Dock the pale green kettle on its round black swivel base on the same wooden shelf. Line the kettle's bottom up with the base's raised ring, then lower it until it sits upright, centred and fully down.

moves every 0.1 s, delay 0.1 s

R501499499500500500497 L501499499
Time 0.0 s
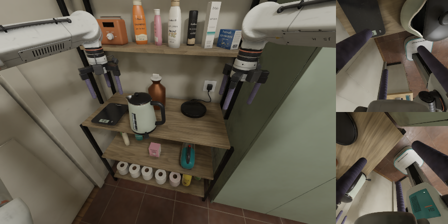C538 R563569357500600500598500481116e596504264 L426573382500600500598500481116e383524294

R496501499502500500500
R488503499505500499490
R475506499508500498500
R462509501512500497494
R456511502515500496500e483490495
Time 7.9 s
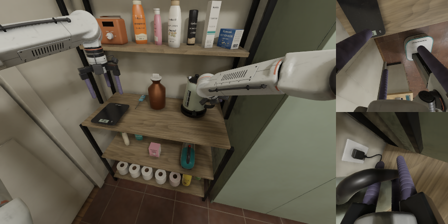C538 R573599410551564557577495437035e578518290 L426572381500600500598500481116e382524294

hold
R500496499503500503500
hold
hold
R500496498503500502500
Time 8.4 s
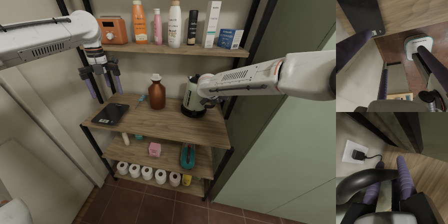C538 R573600410551564558577496437035e578518290 L426573381500600500598500481116e383524294

hold
R499498497
R499500496501500502500
R499502497
R499504498
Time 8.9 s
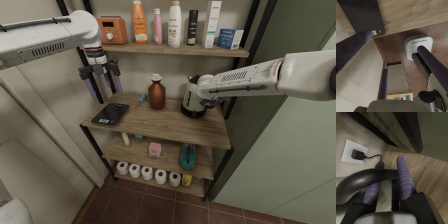C538 R573601409551564558577495437035e577518291 L426573381500600500598500481116e383524294

R499505498
R500504498501500502500e501507507
R500501498e502507507
Re502504504
hold
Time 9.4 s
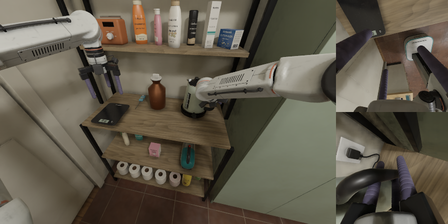C538 R573604409552564557577495436035e577519292 L426573381500600500598500481116e383524294

hold
R500500499499499500530
hold
R500501498500500500500
hold
hold
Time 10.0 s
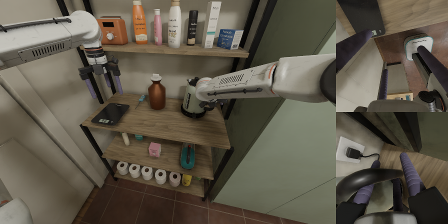C538 R572604409552564557577494437065e577519292 L426573381500600500598500481116e383524294

hold
R499496496
R495492492
R488484485
R481475477e496484486
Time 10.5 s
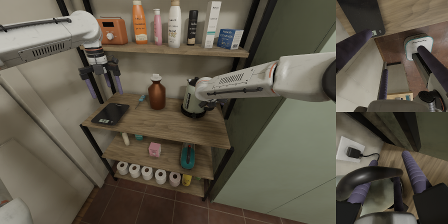C538 R571602408552564557577494437066e576518291 L426573381500600500598500481116e383524294

R476467472e495481482
R475466470e492480480
R479472475
R486482483
R493491491
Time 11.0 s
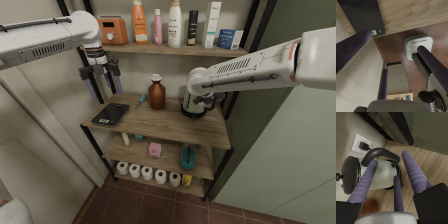C538 R559587395552563558577494437066e573507280 L427573382500600500598500481116e383524295

R499496496
hold
hold
hold
hold
R500499499
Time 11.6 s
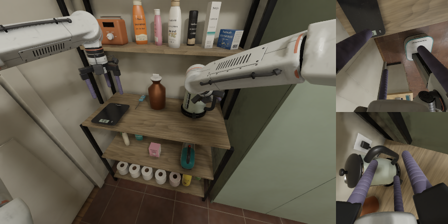C538 R557585392552564557577494437066e572505278 L427573382500600500598500481116e383524295

hold
hold
hold
hold
hold
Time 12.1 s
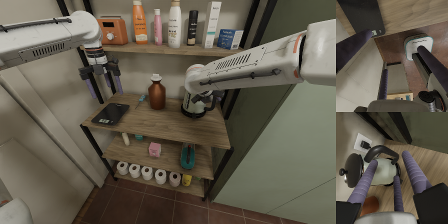C538 R557585392552564557577494437066e572505278 L427573382500600500598500481116e383524294

hold
hold
hold
hold
hold
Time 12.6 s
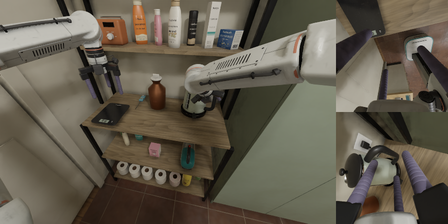C538 R557585392552564557577494437066e572505278 L427573382500600500598500481116e383524294

done
